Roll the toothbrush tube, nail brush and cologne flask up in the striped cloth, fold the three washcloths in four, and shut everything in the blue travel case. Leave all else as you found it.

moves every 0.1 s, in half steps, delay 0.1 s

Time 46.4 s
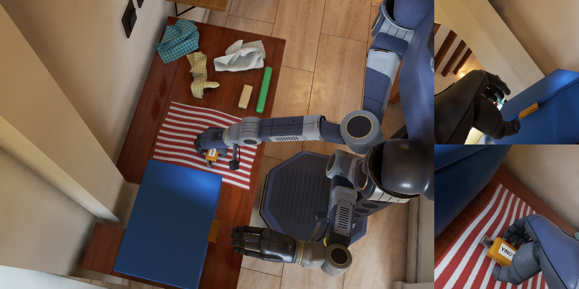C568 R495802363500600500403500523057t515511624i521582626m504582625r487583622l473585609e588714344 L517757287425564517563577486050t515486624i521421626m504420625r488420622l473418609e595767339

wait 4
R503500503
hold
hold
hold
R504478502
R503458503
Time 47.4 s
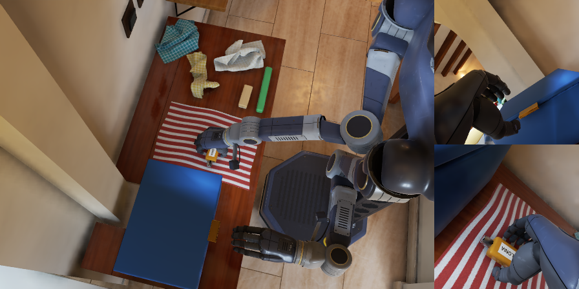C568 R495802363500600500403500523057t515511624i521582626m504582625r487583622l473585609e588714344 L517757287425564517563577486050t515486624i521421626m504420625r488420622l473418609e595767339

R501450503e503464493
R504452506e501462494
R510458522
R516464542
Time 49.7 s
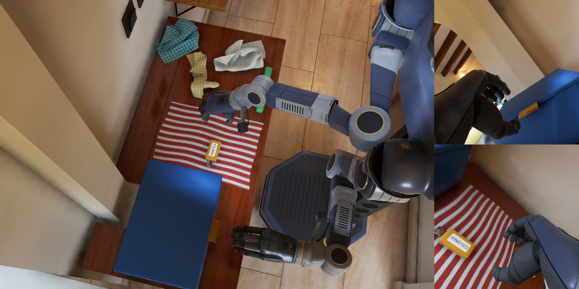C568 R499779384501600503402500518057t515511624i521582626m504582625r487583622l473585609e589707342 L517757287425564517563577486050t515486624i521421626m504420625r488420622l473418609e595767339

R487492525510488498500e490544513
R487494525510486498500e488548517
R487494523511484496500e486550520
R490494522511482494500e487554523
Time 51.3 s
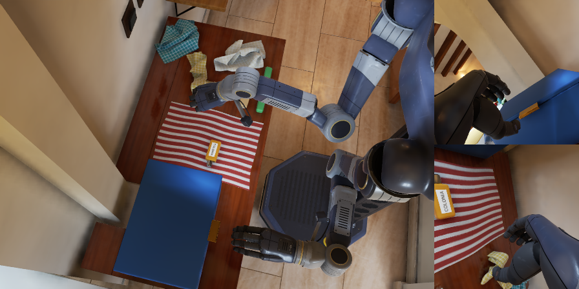C568 R494770394503587549406518473057t515511624i521582626m504582625r487583622l473585609e585750368 L517757287425564517563577486050t515486624i521421626m504420625r488420622l473418609e595767339

R499456462515498520500e505526533
R504462453512498521500e505526533
R509468447512496521500e505524533
R514474445511494520500e506522536
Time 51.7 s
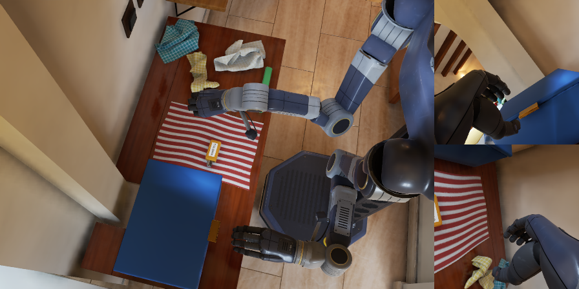C568 R492761385489580558404507473057t515511624i521582626m504582625r487583622l473585609e586757375 L517757287425564517563577486050t515486624i521421626m504420625r488420622l473418609e595767339

R520480447508494521500e504522539
R521486454506494520500e501520542
R517490473501498518500e495518546
R510494498495502515500e488516551
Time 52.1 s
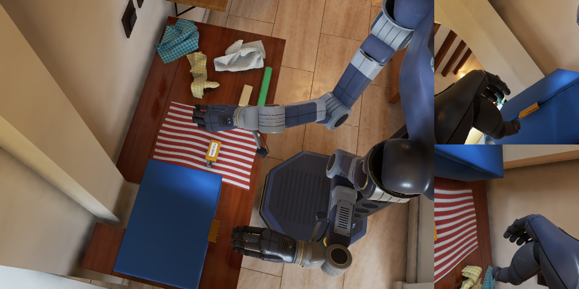C568 R495756374474573563405494469057t515511624i521582626m504582625r487583622l473585609e587761384 L517757286425564517563577486050t515486624i521421626m504420625r488420622l473418609e595767339

R499498526490506513500e482514558
R493498549487510509500e482510560
R492500562486512507500e484506559
R493502565485512504500e487504558
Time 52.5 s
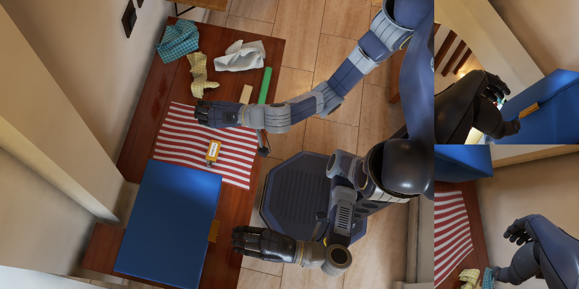C568 R495756378470574560405483474057t515511624i521582626m504582625r487583622l473585609e584764396 L517757287425564517563577486050t515486624i521421626m504420625r488420622l473418609e595767339

R497506565486512502500e491504558
R502508563486512502500e497504556
R506510560484512501500e502504554
R510514555485510500500e507504552
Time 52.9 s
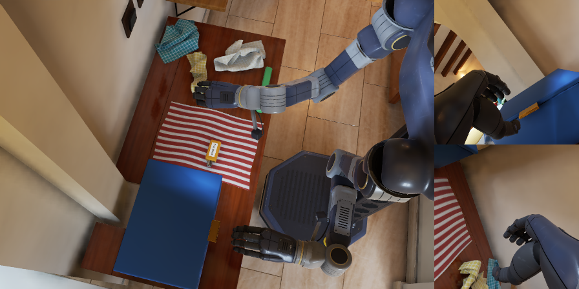C568 R494758391473580554404478485057t515511624i521582626m504582625r487583622l473585609e583766409 L517757287425564517563577486050t515486624i521421626m504420625r488420622l473418609e595767339

R515516553486510498500e513504550
R519518550486510498500e513502548
R521520545486510498500e517502545
R526522540486510496500e521502540
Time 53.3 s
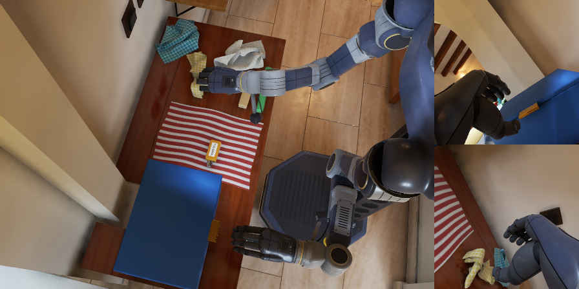C568 R497762403478586546403477495057t515511624i521582626m504582625r487583622l473585609e585766420 L517757287425564517563577486050t515486624i521421626m504420625r488420622l473418609e595767339

R527520537485510495500e521502536
R527520532485510495500e523502532
R529522528485510495500e526502529
R530522525485508495500e527502528
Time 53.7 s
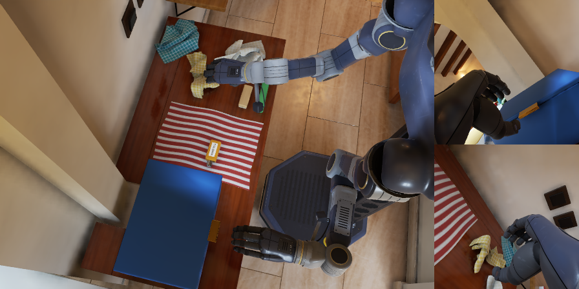C568 R503767411484592537402481505057t515511624i521582626m504582625r487583622l473585609e591767428 L517757287425564517563577486050t515486624i521421626m504420625r488420622l473418609e595767339

R532520521485508493500e526502525
R532518517485508493500e524500520
R532516512485508495500e525500518
R531516510485508495500e524502515
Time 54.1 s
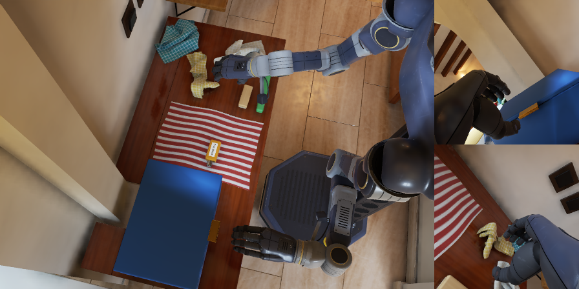C568 R510772415489596526402486513057t515511624i521582626m504582625r487583622l473585609e597768434 L517757287425564517563577486050t515486624i521421626m504420625r488420622l473418609e595767339

R529514509487508494500e523500513
R528512506487506494500e521500512
R525512503486506496500e520500509
R523510502488506497500e519500506
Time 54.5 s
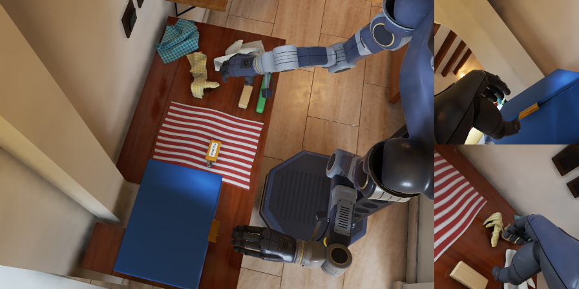C568 R516775416494599516402491520057t515511624i521582626m504582625r487583622l473585609e603768436 L517757287425564517563577486050t515486624i521421626m504420625r488420622l473418609e595767339

R523508502489506495500e517500506
R522506501491504496500e515500505
R518506499490504498500e514500504
R516506499492504499500e512500503
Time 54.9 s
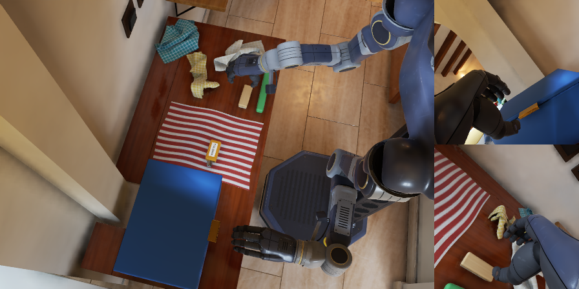C568 R521778416498600508403496524057t515511624i521582626m504582625r487583622l473585609e607768437 L517757287425564517563577486050t515486624i521421626m504420625r488420622l473418609e595767339

R514504498495504498500e508500501
R512502497495504498500e506500501
R510502498495502498500e505500502
R509500500e505500502
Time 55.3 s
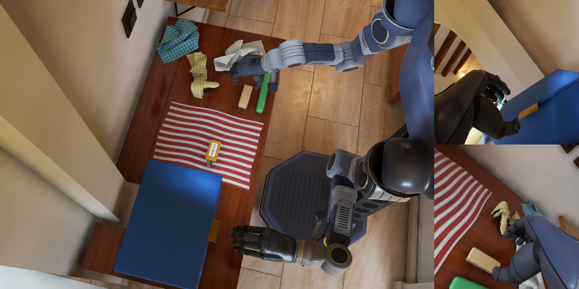C568 R524779416499600502404499527057t515511624i521582626m504582625r487583622l473585609e610768437 L517757287425564517563577486050t515486624i521421626m504420625r488420622l473418609e595767339

R506500501498500499500e504500502
hold
hold
hold
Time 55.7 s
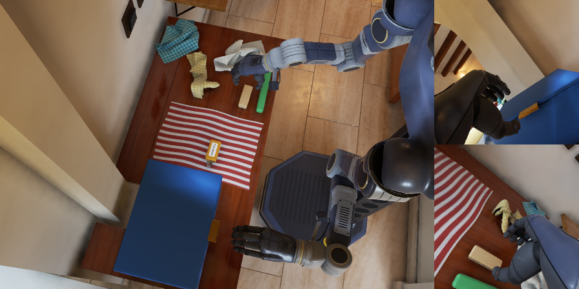C568 R525779416500600500404500528057t515511624i521582626m504582625r487583622l473585609e611768437 L517757287425564517563577486050t515486624i521421626m504420625r488420622l473418609e595767339

hold
hold
R502498496
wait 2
R502500501
hold
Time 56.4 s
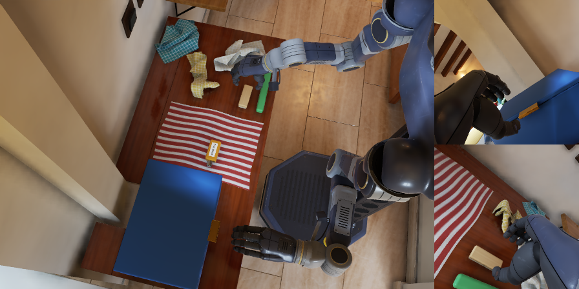C568 R525779415500600500404500528057t515511624i521582626m504582625r487583622l473585609e610768438 L517757287425564517563577486050t515486624i521421626m504420625r488420622l473418609e595767339

R503502499t500503500i500498500m500498500r501498500l500498500
R503516499t500506500
R501534498t500502500
R501544498r500499500e531510470
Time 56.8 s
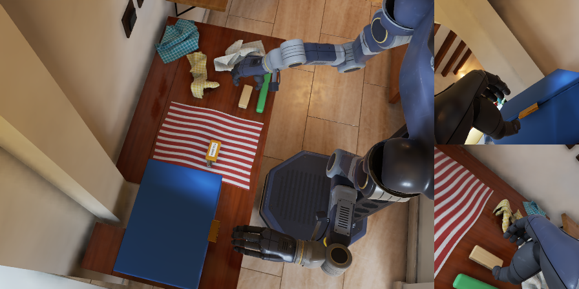C568 R525781415500600500404500528053t515513624i521581626m504581625r488582622l473583609e612769436 L517757287425564517563577486050t515486624i521421626m504420625r488420622l473418609e595767339

R501544498e529506476
R499544497
R499544497
R500550500
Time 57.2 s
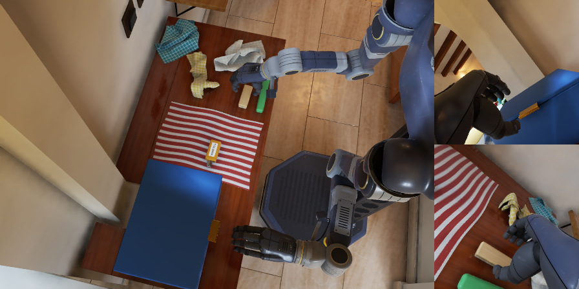C568 R524791415500600500404500528052t515513624i521581626m504580625r488581622l473582609e618770431 L517757287425564517563577486050t515486624i521421626m504420625r488420622l473418609e595767339

R502556501
R504538500
R504512500
hold
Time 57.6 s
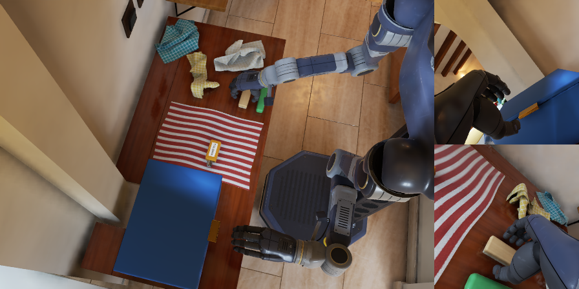C568 R524801415500600500404500528052t515513624i521581626m504580625r488581622l473582609e621769435 L517757287425564517563577486050t515486624i521421626m504420625r488420622l473418609e595767339

hold
hold
Rt500503500i500497500m500496500r500497500l500498500
Rt500512500i500488500m500488500r500488500l500489500
Ri500488500m500488500r500488500
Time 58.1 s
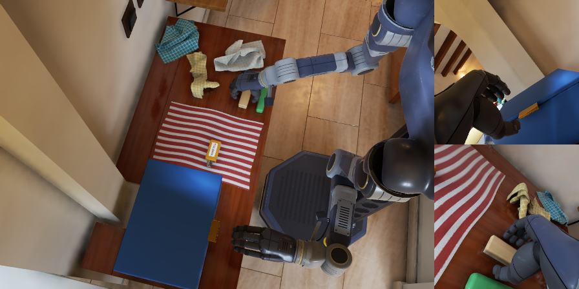C568 R524801415500600500404500528051t515514624i521580626m504580625r488580622l473582609e621769435 L517757287425564517563577486050t515486624i521421626m504420625r488420622l473418609e595767339

Rt500511500i500488500m500488500r500488500l500490500
Rt500503500m500494500r500495500
Rt500501499i500498499m500499499r500494500l500493500
Rt501509498i500497499m501499499r500499500
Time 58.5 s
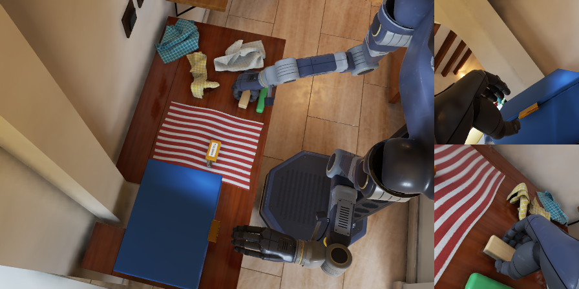C568 R524801415500600500404500528029t515523625i521567626m503567626r488567622l473570610e621769435 L517757287425564517563577486050t515486624i521421626m504420625r488420622l473418609e595767339

Rt501517496i500494498m501498499r500499499
Rt501518495i500493498m500497498r500498499
Rt501518495i500490497m500494498l500498500
Rr500498499
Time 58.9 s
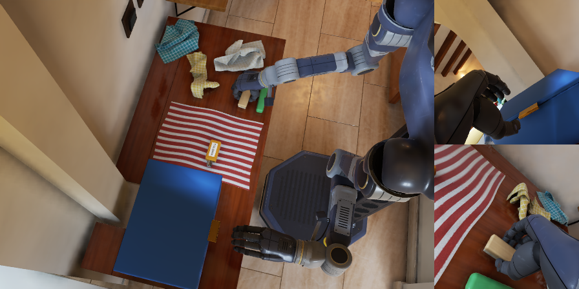C568 R524801415500600500404500528027t516525624i521568625m504568625r487567622l472565610e621769435 L517757287425564517563577486050t515486624i521421626m504420625r488420622l473418609e595767339

Rt500516496
hold
hold
R499478497
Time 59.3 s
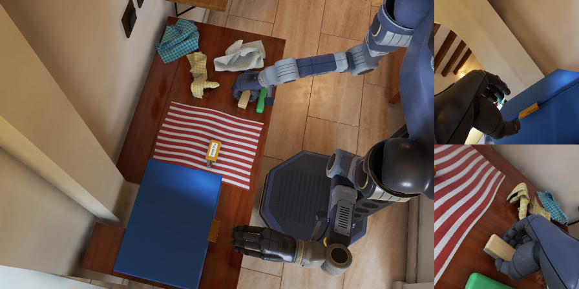C568 R524801415500600500404500528027t516525624i521568625m504567625r487566621l472563610e621769435 L517757287425564517563577486050t515486624i521421626m504420625r488420622l473418609e595767339

R496456494
R497448492
R497454492
R488472479500498500500e467502500
